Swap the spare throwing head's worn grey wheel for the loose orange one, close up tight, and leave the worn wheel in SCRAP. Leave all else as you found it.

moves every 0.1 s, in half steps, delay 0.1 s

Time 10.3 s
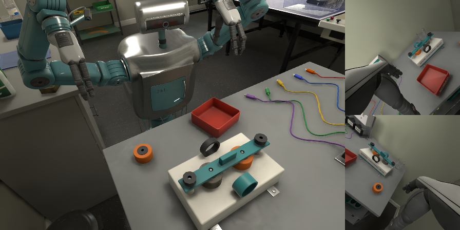C541 R432570368500600500543500410096t515488623i521606624m504606625e375577402 L538569413500600500456500590096t515512623i521394624m504394625e579554475

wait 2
R500502500 L500502500
Re496498502 Le503496503
hold
R500500500e492492506 L500500500e503490505
Re489490507 Le505488504
Re488488508 Le505486507
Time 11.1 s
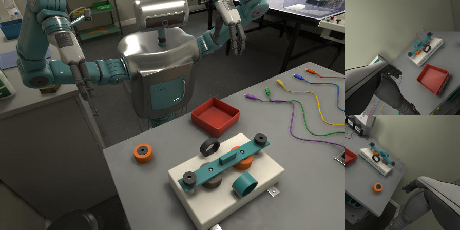C541 R432571368500600500543500410096t515488623i521606624m504606625e374575403 L538569413500600500456500590096t515512623i521394624m504394625e579552476

R500502500e488488508 L500502500e505486507
Re487488510 Le505484507
Re485484511 Le506482508
Re484484513 Le506480508
R500502500e484482513 Le505478509
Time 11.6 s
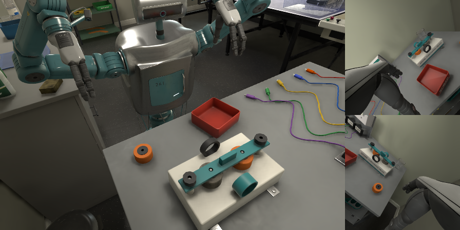C541 R432571368500600500543500410096t515488623i521606624m504606625e371572406 L538569413500600500457500590096t515512623i521394624m504394625e580549478

Re483480514 Le505476509
Re484478516 Le505476509
Re486478514 Le504476508
Re486480514 Le504476508
Re486478514 Le505476507
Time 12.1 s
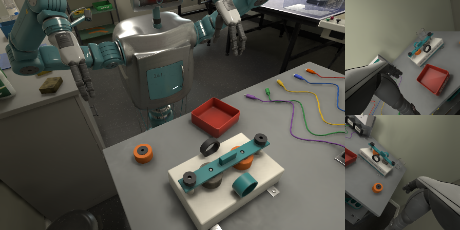C541 R432571368500600500543500410096t515488623i521606624m504606625e367567410 L538569413500600500456500590096t515512623i521394624m504394625e582543480

Re486476514 Le505474507
Re484472516 Le504472508
Re486472517 Le502472507
Re487474515 Le502474507
Re489474514 Le502474507
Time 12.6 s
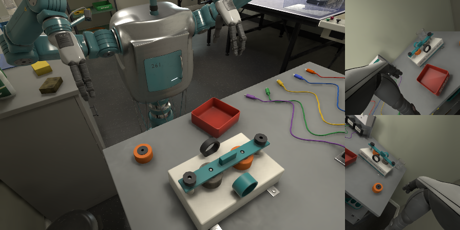C541 R432571368500600500543500410096t515488623i521606624m504606625e363558414 L538569413500600500457500590096t515512623i521394624m504394625e583534483

Re489474514 Le502474504
Re489470514 Le502474504
Re489470514 Le502472504
Re489470514 Le500472503
Re489468514 Le500472503
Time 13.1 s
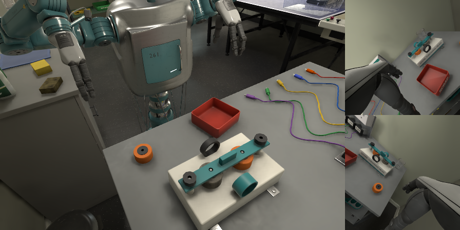C541 R432571368500600500543500410096t515488623i521606624m504606625e360552417 L538569413500600500457500590096t515512623i521394624m504394625e583528484

Re491466514 L500500500e500472503
R500498500e493468512 Le500472503
Re493468512 Le499474502
Re492472509 Le500478500
Re494472508 L500498500e500478500
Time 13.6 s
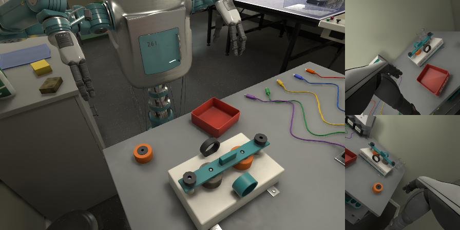C541 R432571368500600500543500410096t515488623i521606624m504606625e358543420 L538569413500600500456500590096t515512623i521394624m504394625e583521484

R499500502e494474508 Le500480500
Re495478506 Le500484500
Re497482503 Le500486500
hold
R500498500e499486502 L500498500e499490502
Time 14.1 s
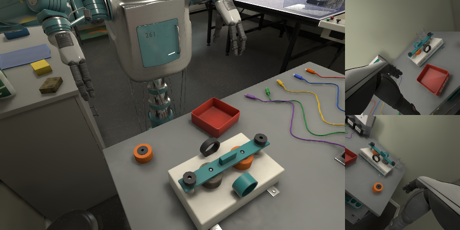C541 R432571368500600500543500410096t515488623i521606624m504606625e357537422 L538569413500600500457500590096t515512623i521394624m504394625e583516484

R500498500e499486502 Le499490502
Re497488503
hold
hold
hold
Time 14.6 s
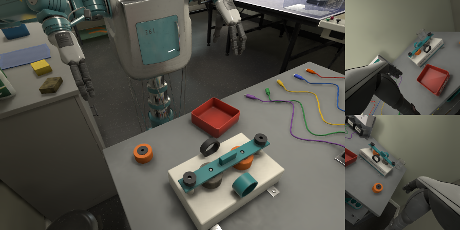C541 R432571368500600500543500410096t515488623i521606624m504606625e356534423 L538569413500600500457500590096t515512623i521394624m504394625e583514484

hold
hold
B504499500
B514495499
B527490498
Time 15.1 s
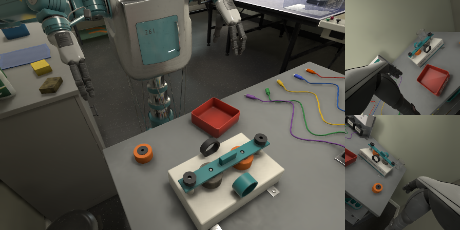C541 R432570368500600500543500410096t515488623i521606624m504606625e357534422 L538569413500600500457500590096t515512623i521394624m504394625e583514484

B539485497
B548482496
B553480495
B555480495
B553481496
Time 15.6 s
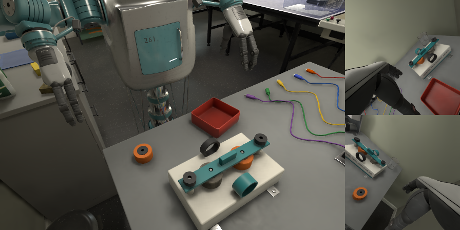C541 R432571341500600500542500409096t515488623i521606624m504606625e357534400 L539569385500600500458500591096t515512623i521394624m504394625e585514459

B547483497
B538486497
B527490497
B514494499
hold
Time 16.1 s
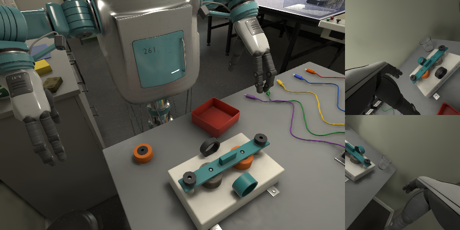C541 R432571318500600500541500409096t515488623i521606624m504606625e358534375 L540569360500600501459499591096t515512623i521394624m504394625e586514430

hold
hold
hold
hold
hold
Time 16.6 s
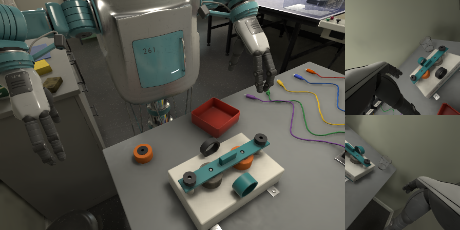C541 R432571319500600500541500409096t515488623i521606624m504606625e358534375 L540569361500600500459500591096t515512623i521394624m504394625e586514431

hold
R514502499500504500500t500502501i500498501m500497500 L502504494500510500500t500498501i500502501m500503500
R531506494500506500500t500508501i500492501m500492500 L504508485500522500500t500492501i500508501m500508500
R556512492500512500500t500511501i500489501m500488500 L510516475500540500500t500489501i500511501m500512500
R577516491500518500500t500512501i500487500m500488500 L514520465500556500500t500488500i500513500m500512500
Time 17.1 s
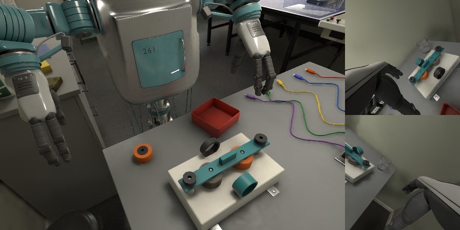C541 R437571318500600500538500407093t515493624i521600626m504601625e360533373 L540570359500600500470500595093t515507624i521400626m504399625e587515431

R590518488500520500500t500512500i500489500m500488500 L516524459500564500500t500488500i500511500m500512500
R595520485500520500500t500512500i500489500m500488500 L516526459499568502500t500488500i500512500m500512500e515536504
R597520486500522500500t500511500i500488500m500488500 L516526459499570502500t500486500i500512500m500512500
R597518486500522500500t500502500i500499500m500496500e607474448 L516524459498570499500t500498500i500501500m500504500
R597518486498522499500t500511500i500494500m500497500e610478458 L516526459498570499500t500489500i500506500m500503500
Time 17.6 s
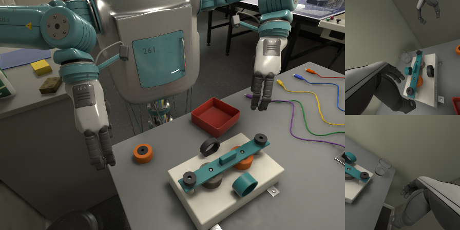C541 R461576315500600501519501402058t515510625i521582625m504583625e382524357 L544577348500600501529499596056t515489624i521418625m504417625e592525432

R597520486498522499500t500501500i500498500m500498500e610484467 L517526457498570499500t499500500i500502500m500502500
R595520488498522499500t500503500i500495500m500495500 L516524459498568499500t500496500i500505500m500505500
R594520487500520500500t500503500i500497500m500498500 L513522462498562499500t500494499i500505499m500503499
R591518487500520500500t501519497i500488498m500494499 L509518471497548500500t501479496i500514498m500507498
R584516489498518499500t500501500i500499500m500498500 L505512481497532500500t500499500i500502500m500501500
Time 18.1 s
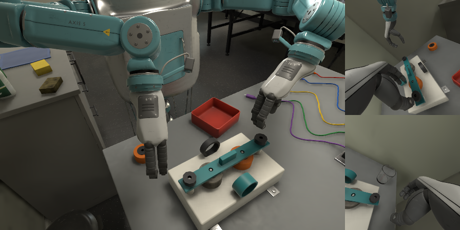C541 R490582310500600501497501400045t515518624i521576625m504579625e419523348 L548583337499600500580500560040t515479624i521426625m504422624e584539418

R563512492498514499500t500505499i500496499m500496499 L504506493498516499500i500497501
R541508495498510499500t499492501i500505501m500501501 Li500493501
R518502497m500501500
hold
R500500500t500498500
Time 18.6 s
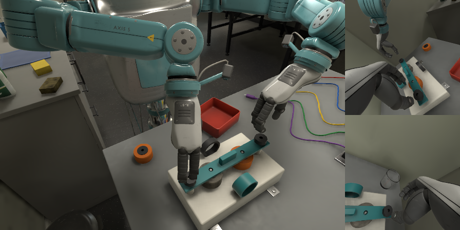C541 R500584309500600500489500401045t515517624i521577626m504577625e430525348 L548584336500600499584500554046t515483624i521423625m504422625e582540416

hold
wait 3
R499516502t500502500i500499500 L502516501t500498500i500501500
R500536503t501507499i500495499m500498500e504510498 L502536501503500500500t500493500i500504500m500502500
R500554503502500501500t500502500i500498500m500499500 L502554501t500498500i500501500m500501500
R502560501t501507499i500495499m500497499 L500560500t500493499i500504499m500503499
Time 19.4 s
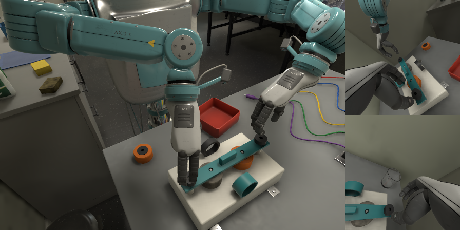C541 R499588309500600500489500401043t515518624i521576625m504577625e431526348 L549588336500600500584500554043t515481624i521424625m504422625e582542416

R500556500t500498500i500502500m500499500 L499556502t500503500i500499500m500501500
R502542501 L500542500
R500528500 L500528500
R499518502 L500516500e500502500
L500508500
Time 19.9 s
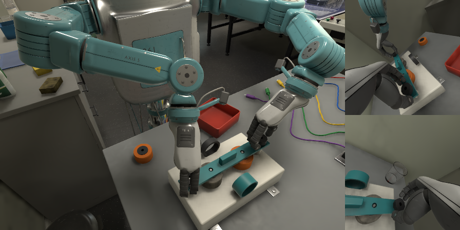C541 R500601310500600501490501401041t515519624i521575625m504575625e432533347 L549600336500600501584500554042t515481624i521425625m504424625e581549416

R500502500
hold
R500500500500498500500
hold
hold
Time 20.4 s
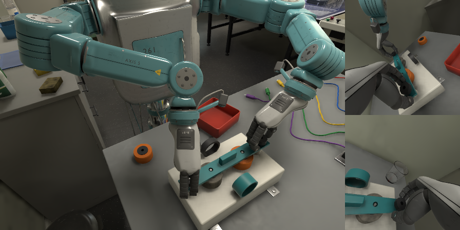C541 R500602310500600500490500400042t515519624i521575625m504575625e432533347 L549601336500600501584500554042t515482624i521425625m504424625e581548416

R500502500 L500502500
R500504500 L500504500
L500504500
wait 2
R500498500t500503500i500496500m500496500 L500500500t500499500i500501500m500501500
R500494500t500506500i500497500m500498500 L500496500t501493499i500504499m500502499
Rt501515498i500491499m500495499 Lt501483497i500510498m500505499
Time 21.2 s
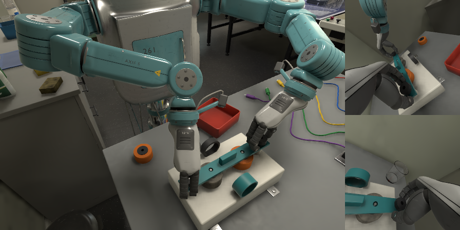C541 R500602310500600500490500400041t515519624i521575625m504575625e432534347 L549602336500600500584500554042t515482624i521425625m504424625e581549416

Rt502524494i499486497m500492498 Lt502473493i500517496m500509498
Rt502524493i499484496m500491498 Lt502473491i499518496m500510498
Rt502523492i500485496m500491498 Lt503474491i499517496m500509498
Rt503524492i500484495 Li499519495m500507499
R499498494500498500500t503525491i500483495m500493498 L497498497500498500500t503474491
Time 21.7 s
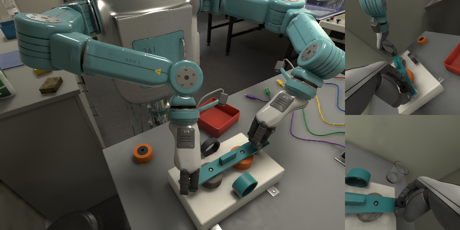C541 R500601310500600501490501400023t515529623i521567624m504567624e432533347 L549601337500600501584500554024t515471623i521432624m504433623e582548416

R499498494500488500500t504527490i499482494m500493498 L498498499500486500500
R498498496500474500500e481490498 L498500499500474500500t503473490
R500498497498460499500t504528489 L500500497500460500500
R500498497498450499500 L500500497498450499500
R500498497500446500500 L500500497498446499500e519468521
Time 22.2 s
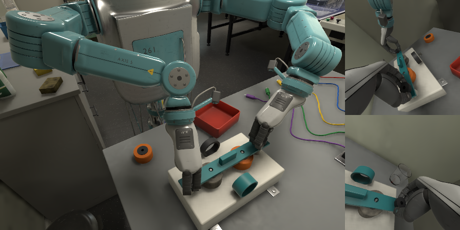C541 R500601310500600501508501400023t515529623i521566624m504565624e428532346 L549601337500600501573499568023t515472624i522433625m504434624e585547419

R501500496500444500500 L500500497500446500500
R501500496500438500500 L500500497500438500500
R501498496501430498500e459502500 L500500497500430500500e502474504
R501500496501426498500 L500500497500428500500
R501498496498426499500 L501500496500426500500
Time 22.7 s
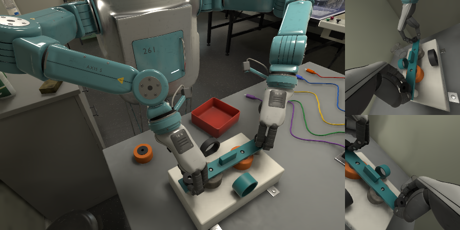C541 R499601310499600501559501419022t515529623i521567624m504565624e416533345 L549601337500600501526499596023t515472624i521433625m504434624e588538423

R501498496498426499500 L501500496498426499500
R503498497501428498500 L501500496498428499500
R503498497501430498500 L501500496500430500500
R503498497500448497500e507546498 L503500497500448500500
R504498498500476497500 Lt506473490
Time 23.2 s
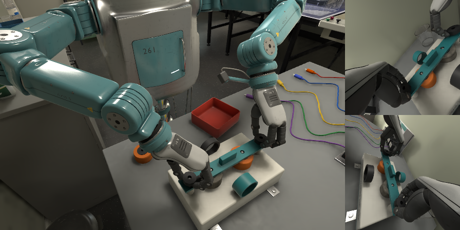C541 R499601310499600501596501473022t516529623i521567624m504565624e413540345 L548601337499600500462499592023t514472624i521434625m504434624e582537417

hold
R504498498
R501500498500500500500 L501500498500500500500
hold
hold
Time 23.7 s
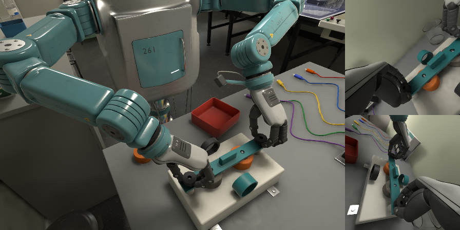C541 R499601310500600501599500483022t516529623i521567624m504565624e413544345 L548601337499600500452500588023t515472624i521433625m504434624e581537416

hold
hold
R500500500 L500500500
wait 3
R501500498t501517495i499489497m501496499 L501500498t503483495i499511497m500503499
R503498500t500503500i500498500m500499500 Lt500497500i500502500m500501500
Rt500499500i500501500m500501500 L503498497501500498500t500501500i500499500m500499500
Rt500499500i500502500m500502500 Lt500501500i500499500m500498500
Rt500499500i500502500m500502500 L501500498t500501499i500498500m500497500
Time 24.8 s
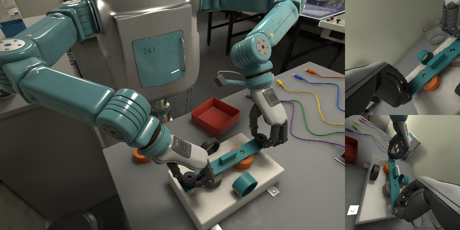C541 R499601310500600501599500483025t516527624i521568625m504566624e413543345 L549601337500600500452500588026t515474624i522432625m504434624e581537416

Rt500499500i500503500m500503500 Lt500501499i500497500m500497500
Rt500493499i500506500m500506500 Lt500506499i500493500m500494500
R501500498t500492500m500506501 Lt500506500i500495500
Ri500502500 Lm500496501
Rt499498501i500500501 Lt500502501m500498501
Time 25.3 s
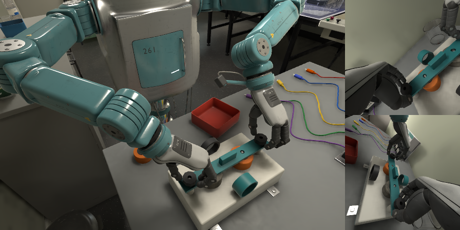C541 R500601310500600500599500483039t516520624i521574625m504573625e413543345 L549601336500600501452500588039t515481623i522426625m504427624e581537416

Rm500501500 Lt500500501
hold
R500500500500512500500t500501500 L500500500500510500500
R500500500500540500500i500501500 L500500500500538500500
R501498496500560500500 L497500497500562500500
R506498474500556500500 L482500480500558500500
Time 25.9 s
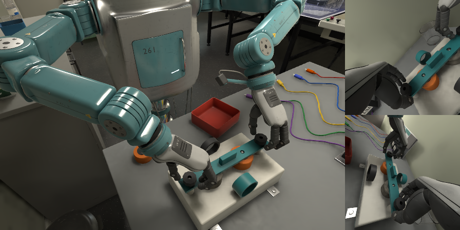C541 R499601310500600501595501470040t515519624i521574626m504574625e412541345 L549601336500600501463499593041t515481625i522426625m504426625e583537417

R512500451500542500500 L471502460500542500500e479502478
R528504453500524500500 L480502445500522500500e469500469
R547502471 L507500444t501497500
R553500508 L541502466t498494499
R545500540t504504500e524488502 L561500496t497495499
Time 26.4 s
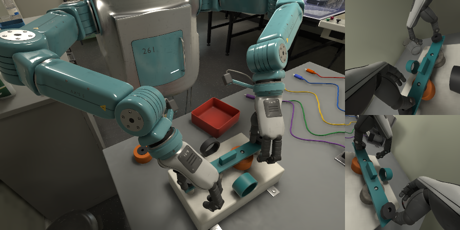C541 R504601301500600501581501441043t512517624i521575626m504574625e421539345 L545601326501600501495499600043t518484625i522426625m504426625e579539414

R513500557 L553500530500500500500t495499499
R477502556t507495501 L525502554t495504500
R450502526t503493501 L488500552t497506501
R445500491t501493500 L460498532t499505501
R464502462t498494500 L449500502t501505501
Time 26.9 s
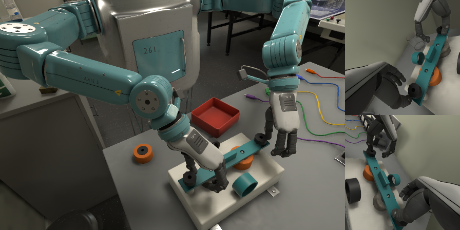C541 R505601311500600500581500442037t519522624i521575626m504574625e418536345 L553601333500600500496500600037t512478624i522426625m504426625e585539420

R488502449t496497500 L455500476t503502500
R521502455t495502500 L480502452t504499500e464502462
R547502474t496505500 L510502444t504495500e467500468
R553502508t499507500 L542500462t501492500
R545500540t503507500e527488502 L560500493t498493500
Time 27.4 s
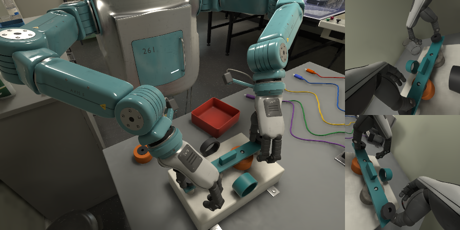C541 R504601301499600501581501442046t512513624i521575626m504574625e421539345 L544601327500600501496499600045t518486625i522426625m504426625e579539414

R515500557t507506500e490476502 L554502529t494497500
R482502560t510498501e467480499 L528502554t493503500
R450504529t507492502 L490502554t496507500
R442502491t503491502 L459498534t498507500
R462502461t500493501 L449500502t500506500
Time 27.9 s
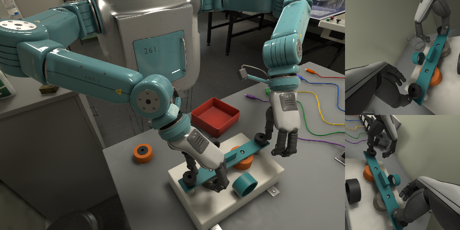C541 R504600310500600500581500442037t520523624i521575626m504574625e416535345 L552600334500600500495500600038t512479624i522426625m504426625e586538421

R488502449t496496500 L456500474t502503500
R523502454t494501500 L481502454t504500500
R547504471t495504499 L510502444t503496500
R553502508t498507499 L542502462t501493500
R545500540t502508499 L562502491t497493500
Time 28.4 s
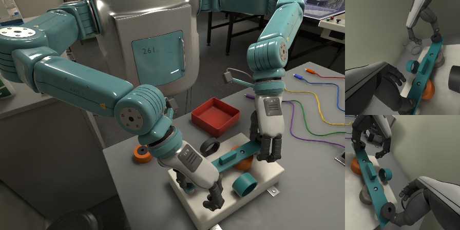C541 R504600301500600501581501442047t512512625i521575626m504574625e421538345 L544600327500600501496499600046t518487624i522426625m504426625e579539414

R514500558t507505500e492480501 L555502527t493496500e531494531
R482502560t510498502e466478500 L531504554t491503501e538488539
R452504530t508490503e448488501 L490502554t495507501
R442502491t503490502e453498500 L459498534t498507501
R461504463t500492501 L450500501t501504500
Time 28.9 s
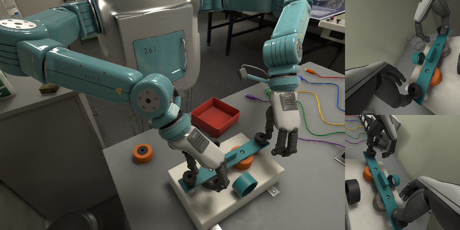C541 R504600310500600500581500442037t520523624i521575626m504574625e416535345 L551600334500600500495500600038t511478624i522426625m504426625e585538421

R488504449t496495500 L458502473t504503500
R523504454t494500500 L481502454
R546504473t495504499 L510502446t503496500
R553502508t498507499 L542500462t500493500
R547502541t503508500 L562500491t498493500
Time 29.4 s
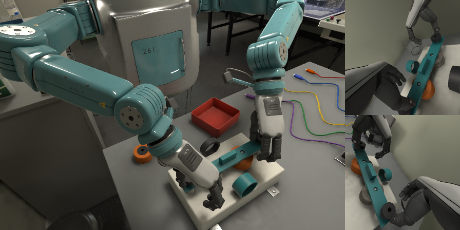C541 R504600301499600501581501442048t512512625i521575626m504574625e421537345 L544600327500600501496499600045t518486625i522426625m504426625e579539414

R518500564t507505500e494480501 L561502530t494496500
R482502568t510498501e463476501 L540504559t492503500
R445500535t507492502e442480501 L492498560t495508500
R434494498500506500500t502496501i500498500m500499500e438492503 L457490542498506499500t498504500i500501500m500501500
R456498487502532501500t499499500e466506500 L464496522501532498500t501501500e508488512
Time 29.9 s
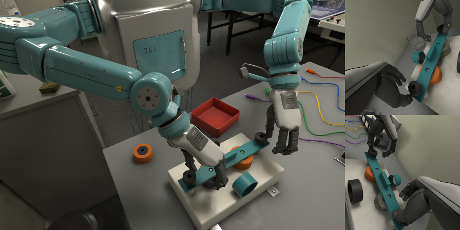C541 R505600312499600500581500442038t517522624i521575626m504574625e417533345 L553600334500600500495500600037t514478624i522426625m504426625e586539421

R485500496502560501500t498500500e503504500 L490500510503560500500e508490512
R502498501500576500500e530498499 L506500502502574501500
R504496501498578499500t499500500 L504498498500576503500t501500500
R501500498500578500500 L500500497500578500500e492552488
R501500498500584500500 L500500497500584500500e476562475
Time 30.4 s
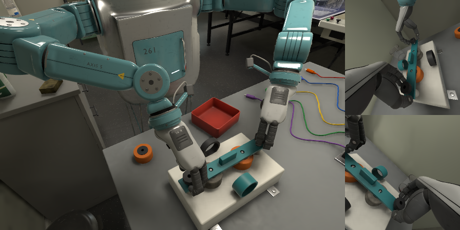C541 R499599310500600501542501409038t516520624i521573626m504573625e418534345 L549599337500600501545499590038t515479624i522427625m504427625e588540423

R502500501499582502500 L500502500499584502500
R502502501499550502500 L499502502499554502500
R500502500500518500500
hold
hold
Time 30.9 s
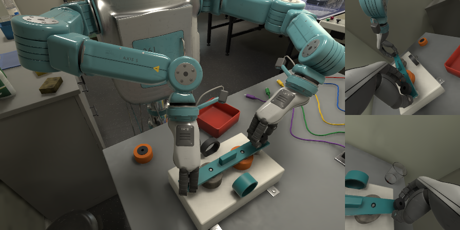C541 R499599310500600500489500401038t515521624i521573626m504573625e431534346 L549599337500600500584500554038t515479624i522427625m504427625e582549417

L503500500500500500500
hold
hold
hold
R500502500i500498500
R501502498t500505500i500494500m500496500 L498504499t500496500i500504500m500505500
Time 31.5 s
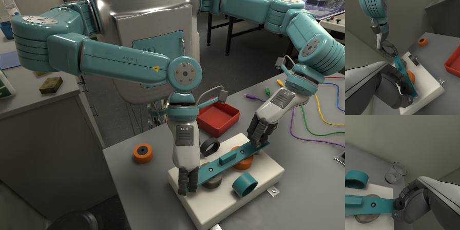C541 R499599310500600500490500401038t515521624i521573626m504573625e431534346 L549599337500600500584500554038t515479624i522427625m504427625e582549417

R501504498i500494500 L500506497
Ri500494500m500495500 Lt500496500i500504500m500505500
R500500500500494500500t500504500i500493499m500495500 L500500500500494500500t500496500i500504500m500505500
R500500500500464500500t500499500i500498499 L500500500501464498500t500496500i500504500m500505500e522482523
R500500500500432500500m500495500e445492494 L502500501500432497500i500504500m500505500
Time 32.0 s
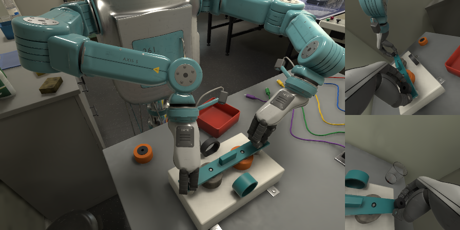C541 R499600310500600500491500400028t515525624i521566626m504568625e431534346 L549600337500600500583500555028t515475624i522431625m504432625e582550417

R499500502500418500500m500495500 L499500502498418499500t500502500i499499500m500505500
R500500500501418498500 L499500502499418502500t500496499i499503499m500501499
R500500500501422498500t500501500i500501500m501500500e452502499 L499500502500422503500t501489497i499507498m500503498
R499500502501424498500t500507499i500497499m500499499 L499500502500424500500t502483496i500511498m501505498e500498500
R499498502500426500500t501513497i500493498m500497498 L500498500500424500500t502485496i500510498m501505498e495528493
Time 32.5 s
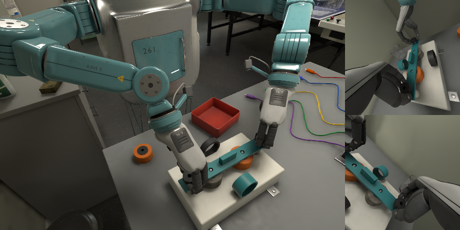C541 R500600310499600500557501418027t515523624i521567625m504563625e416534345 L549600337500600501530499595025t514474624i521433625m504435625e588540423

R500498500500428500500t501516496i499490498m500495498 L501498498499424502500m501506498
R500498500500426500500 L498498499500426500500i499510497
R500498500500426500500i499490497m500494498 L498496499500426500500
R501498498500424500500e520560498 L498496499500424500500m500505498
R501498498500420500500e543570499 L498494499500420500500
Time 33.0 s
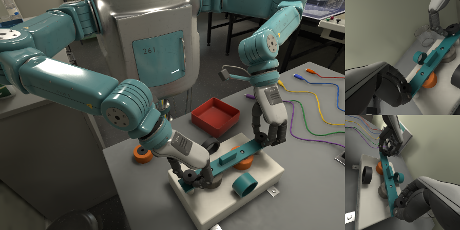C541 R499599310499600500596501472023t515527624i521566625m504564625e412540345 L549600337500600501462499593023t515473624i521434625m504436625e584544418

R498498499500410500500e569558505 L498494499500412500500
R499498502500412500500 L500494500500414500500e435492447
R500500503500446500500 L500498500501446498500
R502500501500480500500 L500500500501480498500
Lt501488497i499508498m500503499
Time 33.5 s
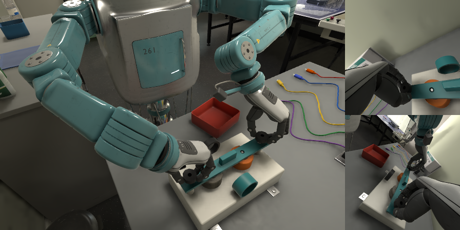C541 R500599310500600501592500539023t515526624i521565625m503563625e428551346 L549599336500600500412500548023t515473624i521434625m504436625e571543407

Lt501490498i500506498
R500496500t500513497i500491498m501496499 L499498502t501491498m500502499
R496488505t500511497i500493498m501497499 L496490505t501493499i500505499
R490482515498498499500t500509498i500494499 L496482507500506500500t501494499i499504499m500501500
R478486542t500508498m500497499 L496486507500528500500
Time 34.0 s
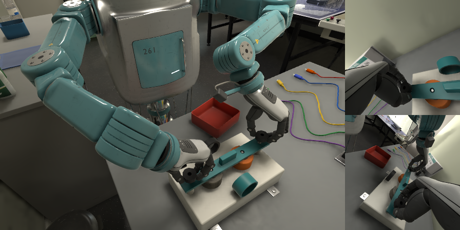C541 R499598310499600501591500541023t515526624i521566625m504563625e428550346 L548598337500600501411500546024t515473624i522433625m504436625e570542407

R470500561t500507499i500495499 L496494507500550500500t500495499
R473524555 L495498509500562500500i500504499
R482544537t500506499m500498499 L494500511500566500500e547492541
R492556516 L493502512500566500500e546492545
R496556505i499496499 L491500514500566500500t500494499
